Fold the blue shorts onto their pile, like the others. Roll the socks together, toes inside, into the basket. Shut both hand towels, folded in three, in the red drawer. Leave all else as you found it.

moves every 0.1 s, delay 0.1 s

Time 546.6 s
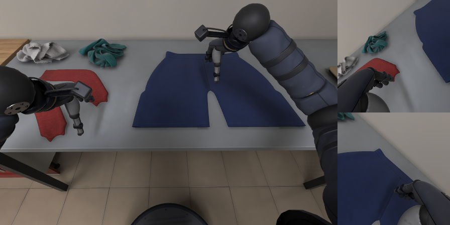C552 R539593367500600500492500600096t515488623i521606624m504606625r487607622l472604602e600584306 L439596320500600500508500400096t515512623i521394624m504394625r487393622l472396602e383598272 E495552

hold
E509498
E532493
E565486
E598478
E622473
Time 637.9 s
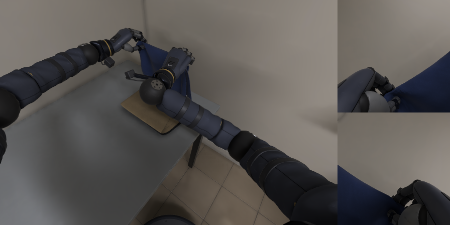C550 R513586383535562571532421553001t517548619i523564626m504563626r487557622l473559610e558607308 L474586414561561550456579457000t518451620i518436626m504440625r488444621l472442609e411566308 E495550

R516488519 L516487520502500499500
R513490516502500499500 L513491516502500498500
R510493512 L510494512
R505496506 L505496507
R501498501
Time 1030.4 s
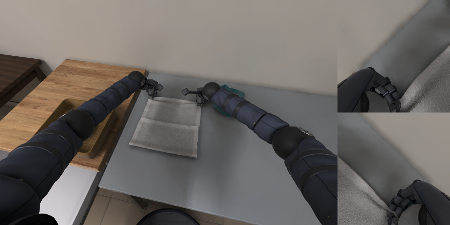C552 R541664389500600500506500600001t516543621i521559624m504558624r488557622l472559610e583601298 L478664404500600500463500407001t516457621i520442625m504441624r488443622l472441610e434599312 E504552

hold
Rt501507497 Lt501492497i500507498m500503499r500501500l500501500
Rr500499500 Lm500504499r500502500l500502500
hold
Lt500491497
R500500500 Li500507498
R500497500 L500497500500500499500m501504499
R500493500501500500500l500499500 L500493499501500499500i500508497r500501500l500501500
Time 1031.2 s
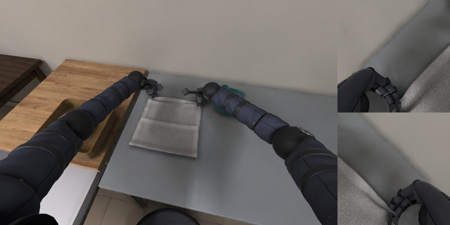C552 R541664389500600500506500600001t516543621i521559624m504558624r488555622l472558610e583601298 L478663404500600500463500407000t516457622i521442625m504442625r488446622l473444610e434599312 E504552

R499488499502500500500 L499488497502500499500t500490496i499508497
R499485498503500500500 L499485495503500499500i499508497m500504498
R498483495504500500500 L499483492503500499500
R498482492504500500500 L498483490503500499500
R498483489503499500500e515496495 L497483489503501499500e477499494
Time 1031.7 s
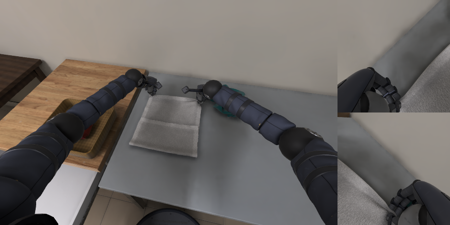C552 R540657388500600505506495600000t516543621i521559624m504558624r488555622l472557609e586600297 L478656401502600505463505407000t516457622i521443625m504443625r488447622l472445610e427600310 E504552

R497483487503499500500i500493498 L497483488503501498500
R497484486504499500500 L497484487503501498500
R497485485504499500500 L497486486503501498500
R498486485503499500500 L497485485503501499500
R497486485503499500500t500508498 L496485485503502499500
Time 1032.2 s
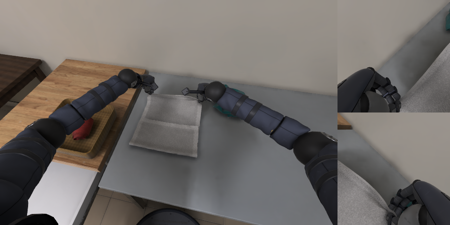C552 R538647380500599513504487599000t517543621i521559625m504557624r488555622l472557609e595599292 L476646394505599512462513409000t516457622i521443625m504443625r488447622l472445610e413601304 E504552

R497487484503499500500 L496487484503502498500
R496487483503498500500 L496487484503501498500
R496488483503498500500t500508497i499492497m500497499r500499500l500499500 L496489483503501499500
R496490483503499500500 L497490483503501499500
R497492483504499500500e509499493 L496492482503501499500
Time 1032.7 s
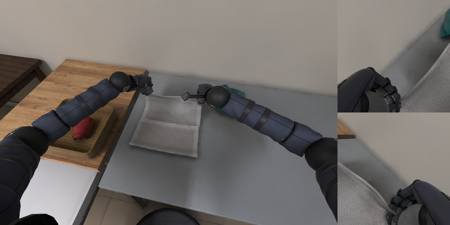C552 R537640372500598519501481598000t516544622i521560625m504557624r488555622l472557610e600600289 L474640386508598518460519410000t516457622i521443625m504443625r488447622l472445610e405601299 E504552

R496494482503499500500 L496493481503502498500
R496495480503498500500 L496495481503502498500
R496495480503498500500 L495495481503501499500
R496495480503499500500 L495495480502502499500
R496496479503498500500 L496496479502502498500
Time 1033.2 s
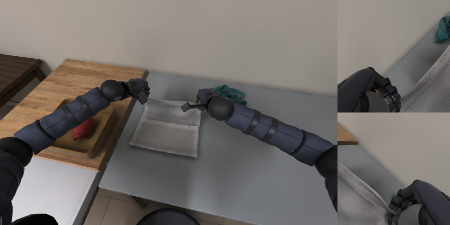C552 R534637361499597526499474597000t516544622i521560625m504557624r488554622l472556609e605601283 L472637374511597523458526413000t516457622i521443625m504443625r488447622l472445610e395602290 E504552

R496497479503498500500 L496496480503502498500
R496497480503499500500 L495498480503501499500
R495498481503499500500 L495499480502501499500
R496501480502498500500e505502493 L496501480502502499500
R496503480502498500500e505502493 L496502481502502499500
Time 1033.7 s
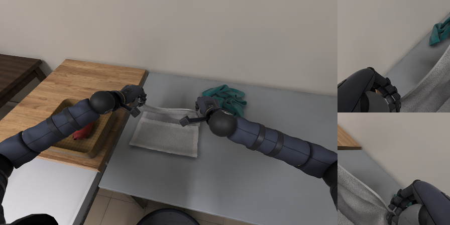C552 R532636350498595531496469595000t516544622i521560625m504557624r488554622l472556609e608603278 L470635363514595528456531416000t516457622i521443625m504443625r488447622l472445610e387602281 E504552

R496505481502499500500e503504492 L496505481502501499500
R496507481502499500500 L496507481502501499500
R496509481502499500500 L496509481501501499500
R496510481 L495510482501501499500
R496511482502499500500 L496511482502501499500e491499484
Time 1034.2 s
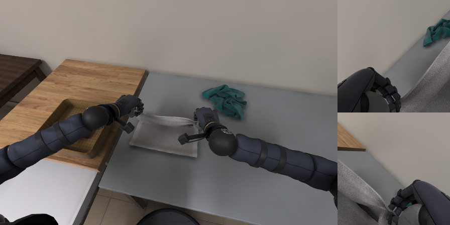C552 R529640339498594535494465594000t516544621i521560625m504557624r488554622l472556609e609607273 L467639353517594531455535418000t516457622i521443625m504443625r488447622l472445610e382603272 E504552

R497512483502499500500 L496512482502501499500
R497512483501499500500 L497512483
R497512484500499500500 L497512485
R497512486498499500500 L497512486498501501500
R497513487497499500500 L497513486497501501500
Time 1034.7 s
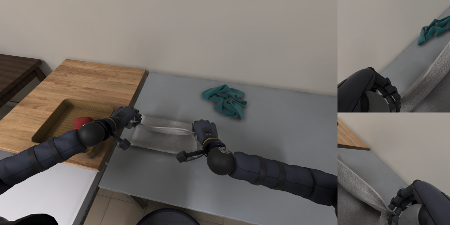C552 R528646330497594535492465593000t516544621i521560625m504557624r488554622l472556609e609610267 L465646344518593531454536419000t516457622i521443625m504443625r488447622l472445610e379603264 E504552

R496514487497500500500e498504496 L497515487497501502500
R497515487497500500500e498503497 L497515487497501502500
R498515488497499500500 L497515488497500502500
R498515489497499499500 L498515490498500501500
R498514491497500499500 L499514491498500501500
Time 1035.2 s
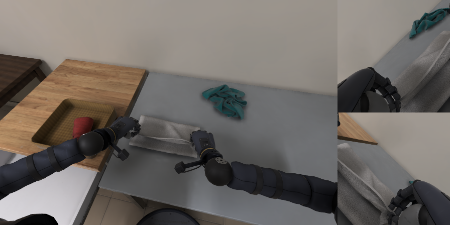C552 R526655323497595530491470595000t516544622i521560625m504557624r488554622l472556609e608613265 L464654337515595526452530418000t516457622i521443625m504443625r488447622l472445610e378603260 E504552

R498512493498500500500 L498512493498501501500
R499509495498500500500 L499509495498501501500
R499505497 L500504497
L500501499
hold
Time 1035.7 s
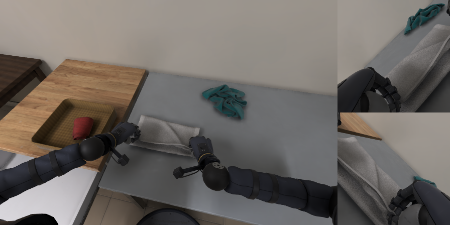C552 R525659321498596527491473596000t516544622i521560625m504557624r488554622l472556609e607614263 L463658335514596524451528417000t516457622i521443625m504443625r488447622l472445610e378604259 E504552

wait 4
R501500501 L500500498
R501500502 L499500496
R501500502 L499500495
R500499502m501497499 L499500496
Rt500503499i500494498m501499500r499502500l500502500 Lt500495498i500505498m500502499r499498500l500498500
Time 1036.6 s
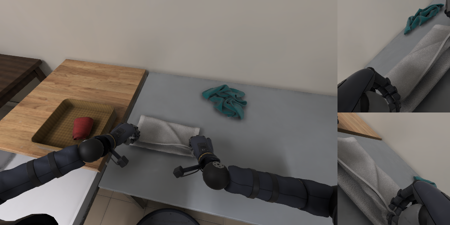C552 R526659322498596527491473596000t516544622i521560625m504557624r488554622l472556609e608614264 L463658333514596524451528417000t516457622i521443625m504443625r488447622l472445610e378603258 E504552

Rt499494502i500498500m500502501r499505500l500505500 L500500499t499504501i500499500m500498500r499494500l500494500
Rt498489503i500502501m500504501r500507500l500506500 Lt499510502i500495501m500496501r500492500l500492500
Rt499489503m500505501r500506500l500506500 Lt499511502i500494501m500496501r500493500
Rt499492501 Ll500496500
Rt500497500i500501500m500501500 Lm500499500
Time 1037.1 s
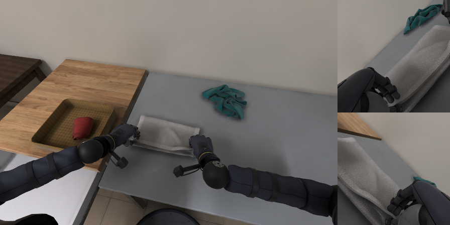C552 R526658322498596527491473596013t515533625i521561626m504562625r487562622l472563609e608614264 L463658333514596524451528417013t515467624i521439625m504439626r487439622l472437610e377603258 E504552

Lt500501500
Rt500497500i500503500m500503500r500503500l500503500 Lt500503500i500497500m500497500r500497500l500497500
R500500500499500500500 L500499500499500501500
R500500499498500500500t500497500i500503500m500503500r500503500l501504500 L500499499498500501500t500503500i500497500m500496500r500496500l500496500
R500499499497500500500t500496500i500504500m500504500r500504500l501504500 L500499499498500501500t500504500i500496500m500496500r500496500l500496500
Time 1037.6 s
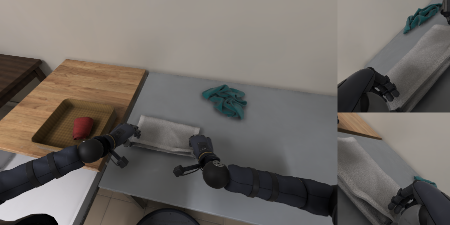C552 R526658322498597526491474596021t515529624i521564626m504565625r487565622l472567610e608614264 L463658333513597522451526417021t515471624i521435625m504435626r487435622l472433610e377603259 E504552

R500498499497500500500m500503500 L500499499498500502500
R500498500498500500500t500495500i500505500m500505500r500505500l500505500 L500499499498500502500t500505500i500495500m500495500r500495500l500495500
R500499500498500500500t500497500i500503500m500503500r500503500l500503500 L500499499497500501500t500503500i500497500m500497500r500497500l500497500
R500499500497500499500t500494500i500506500m500505500r500505500l500506500 L500499499497500501500t500506500i500495500m500495500r500495500l500495499
R499499499497500499500t500497500i500503500m500503500r500503500l500503500 L500498499498500501500t500503500i500497500m500497500r500497500
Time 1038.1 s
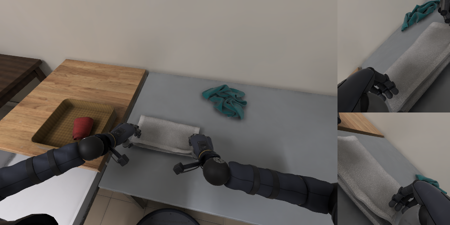C552 R525658321498598521491479597033t515523624i521571626m504571625r487571622l473574610e607613266 L462658332511598518450521416033t515477624i521429625m504429626r487428622l472427609e377602261 E504552

R499499499497500500500t500494500i500506500m500506500r500506500l500506500 L500499499498500501500t500506500i500494500m500494500r500494500l500494500
R500499499497500500500t500497500i500502500m500503500r500503500l500502500 L500499499498500502500t500503500i500497500m500497500r500497500l500497500
R500499499497500500500t500494500i500506500m500506500r500506500l500505500 L501499499497500502500t500506500i500495500m500494500r500495500l500495500
R500499499498499500500m500504500 L501499500
R500499499498500500500 L500499500498500501500i500497500
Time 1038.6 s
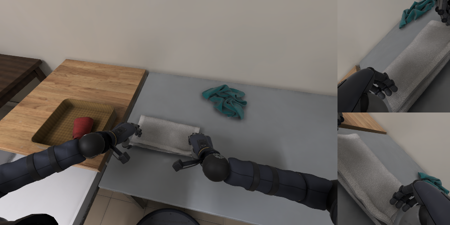C552 R525657320498599516490484598048t515516624i521578626m504579626r487579622l473581610e607613267 L463657331508599514450516415047t515484624i521422625m504421626r487422622l472419609e378602263 E504552

R500498499497500500500t500498500l500502500 L499498499498500501500t500502500i500498500r500498500l500498500
R499496495m500501500 L499496497498500501500
R499494490499499499500t500497500i500502500m500502500r500502500l500503500e502497502 L498494495498501501500t500503500i500498500m500498500r500497500l500497500
R500491486498498499500 L497490494499502501500i500498500
R501487487498497500500t501496500i500503500m500503500r500504500l500503500 L495487494499503501500t500503500i500497500m500497500r500497500l501497500
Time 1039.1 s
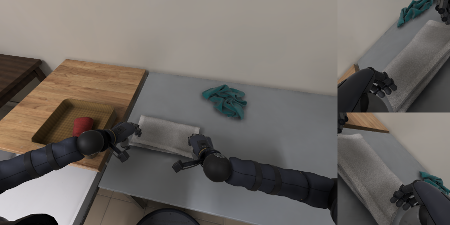C552 R525655316499599512489488599053t514513624i521581626m504581625r487581622l472584610e608612268 L462654329506599510448512415053t515488624i521419625m504419626r487418622l472416609e376599264 E504552

R504485491498495500500i500503500m500503500 L492485498499505501500t500503500i500497500m500497500r500497500
R508484497499493500500t500497500i500504500m500503500r500503500l500503500 L491484503499507500500t501503500i500496500m500496500r500497500l500497500
R513484502500493500500t500497500m500503500r500503500 L489484508499507500500t501503500r500497500l500499500
R516484504500493500500t500497500i500503500m500503500r500503500l500502499 L488484511500507500500t500503500i500497500m500497500r500497500
R515487505500494500500 L489487510500506500500l500499500
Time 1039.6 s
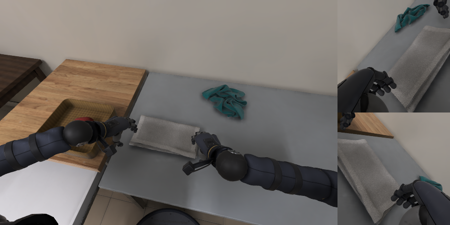C552 R530646315498599510477490597063t515508624i521586626m504586625r487586622l472588610e616603266 L456646332507599508438511422062t515492624i521414625m504414626r487414622l472413609e371589265 E504552

R511490505500496500500 L492491508500504500500l500499500
R506495503500498500500l500504499 L496496505500502500500
Rl500503499 L498499502l500499500
Rl499503499
hold
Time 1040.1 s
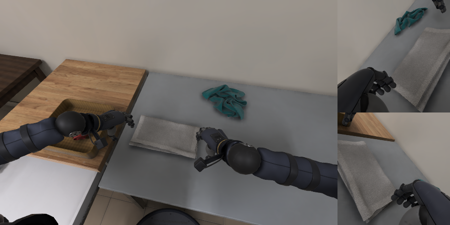C552 R533643316497599510473489596065t515507624i521587626m504587625r487587622l473589609e620599265 L454643334507599508435511424064t515493624i521413625m504413626r487413622l472411609e370585266 E504552

Rl500501500 E502500
E516501
E541502
E573503
E604505
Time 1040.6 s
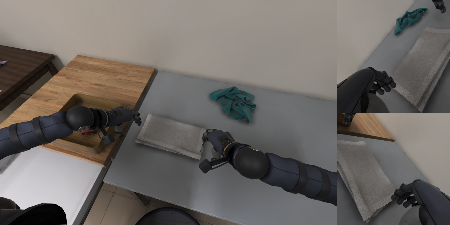C553 R545643310499599510488489599065t515507624i521587626m504587625r487587622l473590609e623599247 L469643340508599507425511435064t515493624i521413625m504413626r487413622l472411609e377585284 E512552

E628506
E643506
E647506
E640506
E622505
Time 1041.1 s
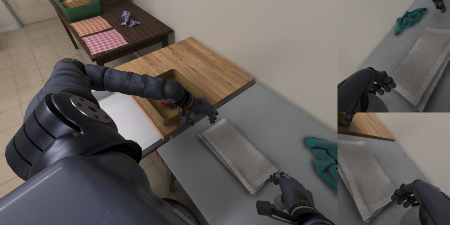C554 R586643259506599509558489581065t515507624i521587626m504587625r487587622l473590609e600599160 L550643332511599500401511503064t515493624i521413625m504413626r487413622l472411609e445585354 E555554

E595504
E560502
hold
hold
hold
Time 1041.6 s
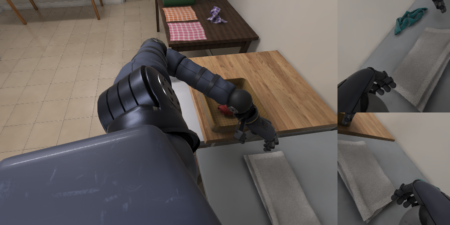C555 R590643229509599506582489557065t515507624i521587626m504587625r487587622l473590609e570599130 L581643309510599496407511536064t515493624i521413625m504413626r487413622l472411609e489585366 E575555

hold
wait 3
E490500
E466499
E434497
E401495
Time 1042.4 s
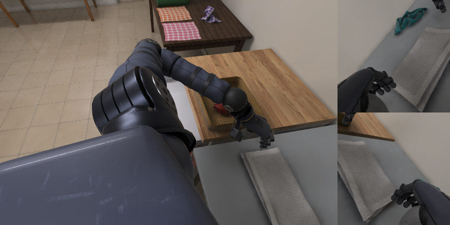C555 R590643239508599507574489566065t515507624i521587626m504587625r487587622l473590609e582599139 L571643318510599497404511525064t515493624i521413625m504413626r487413622l472411609e473585364 E568555

E376494
E361493
E359493
E370494
E393495
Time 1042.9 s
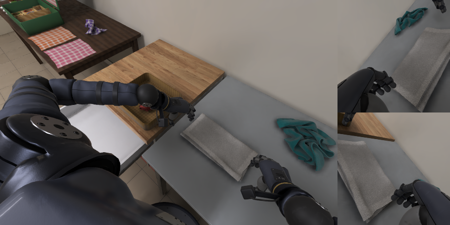C553 R563643297501599510513489599065t515507624i521587626m504587625r487587622l473590609e623599216 L497643344509599505411511456064t515493624i521413625m504413626r487413622l472411609e394585314 E527553

E425497
hold
hold
hold
hold
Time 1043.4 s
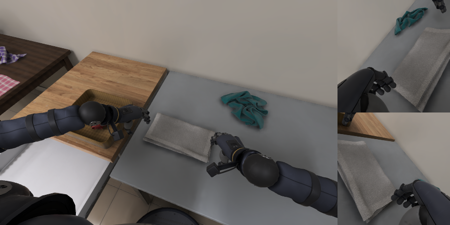C552 R545644311499599510487489599065t515507624i521587626m504587625r487587622l473590609e623599248 L469643339508599507425511434064t515493624i521413625m504413626r487413622l472411609e376586284 E512552

hold
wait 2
L503500500500503500500
L505500501500507500500t500501500i500499500m500499500l500499500
L507500503500511499500
L509501504500513499500i500499500r500499500
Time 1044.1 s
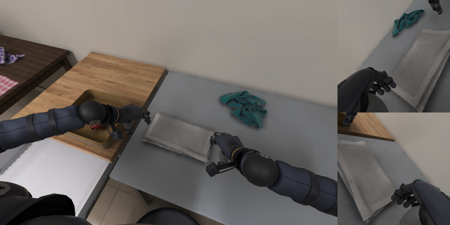C552 R545643311499599510487489599065t515507624i521587626m504587625r487587622l473590609e623600248 L470643340509599507421511440065t515493624i521413625m504413626r487413622l472410609e377586285 E512552

L510502505500515499500t500501500
L510502505500516499500i500499500m500499500r500498500
L510503505501517499500t500501500
L510504504501517499500t500501500i500499500m500499500l500499500
L509504504500517499500
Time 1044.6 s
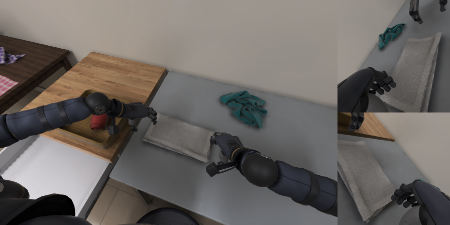C552 R545644311499599510487489599065t515507624i521587626m504587625r487587622l473590609e623600248 L476645342512599504407513466067t515494624i521412626m504412626r487411622l472410609e382588292 E512552

L509505504500518499500t500502500i500499500m500499500r501499500
L508506504501518499500e513506513
L507506505501517499500i500499500m500499500r500499500l500498499
L507506505500517499500i500499500
L507506504500517499500
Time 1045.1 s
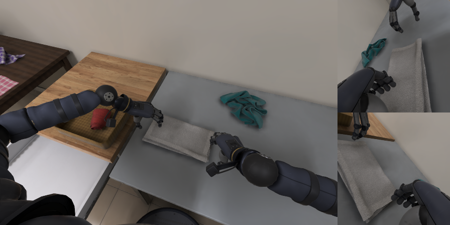C552 R545644311499599511487489599065t515507624i521587626m504587625r487587622l473590609e623600248 L480648344514599500401514495070t515496624i521411626m504411626r488410622l472410609e388591297 E512552

L506507504501516499500
L505508504501514499500
L505511504500511500500
L504514504500509501500
L504516503500509500500
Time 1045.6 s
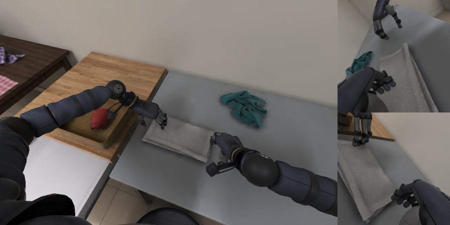C552 R545644311499599510487489599065t515507624i521587626m504587625r487587622l473590609e623600248 L484653346515599496404516524071t515496624i521410626m504411625r487410622l473411609e399597304 E512552

L503517503500508500500
L501516502500505501500
L500513501500503500500
L500510500
L500507499
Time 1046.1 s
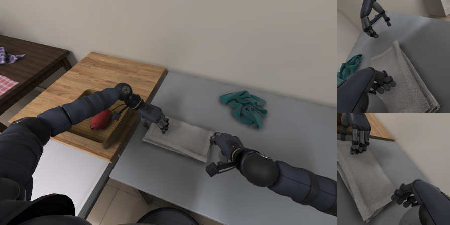C552 R545644311499599510487489599065t515507624i521587626m504587625r487587622l473590609e623600248 L484661347515599494407516534071t515496624i521410626m504411625r487410622l473411609e404600306 E512552

L500504499
hold
hold
L500501500501500502500t501500500
L500502500501500503500r500503500l500499500
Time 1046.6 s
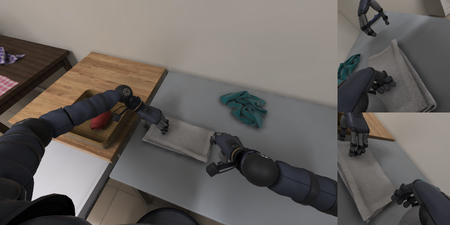C552 R545644311499599510487489599065t515507624i521587626m504587625r487587622l473590609e623600248 L484663347514599495407515535071t515496624i521410626m504411625r487410622l473411609e405601306 E512552

L501502500t501492500i500503500m500502500r500506500l500502500
Lt501485500i500508500m500505500
L501501500500500499500t501477498i499512500m500507499l500502500
Lt501479497i500513499m500509499r500505500l499504500
L501500499500500499500t500486497i500512499m500510499r500508500l500508500
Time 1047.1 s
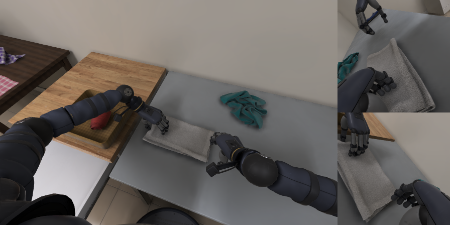C552 R545644311499599510487489599065t515507624i521587626m504587625r487587622l473590609e623600248 L485663347512599495407513535052t516482624i521417626m504414625r487415622l473414609e405601306 E512552

L501500499499500499500t500494499m500508500r500509500l499506500
L500500500499500499500t499502501i500503500m500504500r500504500l500504500
L501501500500500498500t499509502i500498500m500501500r500500499l500500499
L501501500500500498500t499513502i500496501m500499501r500498500l500498500
Lt499509502i500498501m500501501r500501500l500501500
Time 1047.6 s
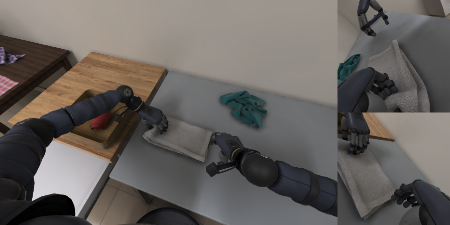C552 R545644311499599510487489599065t515507624i521587626m504587625r487587622l473590609e623600248 L485663347516599495408516535036t515475623i521426625m504423625r487423621l472421609e405602305 E512552

L501500500499500499500m500502501r500501500l500501500
L501500499499500498500t500499500i500503500m500504500r500504500l500503500
L501501500499500498500t500494499i500503499m500502499r500506500l500506500
L501502500499500498500t501485497i500507499m500503499r500506500l500506500
L501501499499500497500t501479495i500510498m500504499
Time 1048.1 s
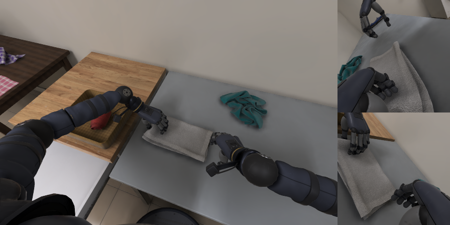C552 R545644311499599510487489599065t515507624i521587626m504587625r487587622l473590609e623600248 L486663347518598493408520534036t515478624i521427625m504426625r487428622l472426609e406603305 E512552

L500500499499500497500t502481495i500510498m500505499r500502500l500503500
L500500500499500497500t501487496i500509498m500506499r500503500l500503500
L500500500499500497500t501492498i500507499m500506499r500504500l500504500
L501501500499500497500i500507499r500504500l500504500
L501501500499500498500t501493498i500507498m500504499r500504500l500504500
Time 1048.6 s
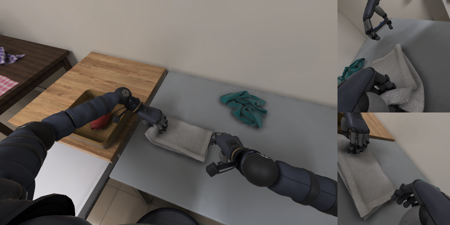C552 R545644311499599510487489599065t515507624i521587626m504587625r487587622l473590609e623600248 L486663347524597491410526534010t516460620i521436624m504433624r487434621l472432609e406604304 E512552

Li499508498m500504500r500503500
L500501500500500499500t500494499i499507499r500503500l501502500
Lt500493498l501502500
Lt501491497i500509498m501504499r500502500l500502500
Lr500503500l500503500
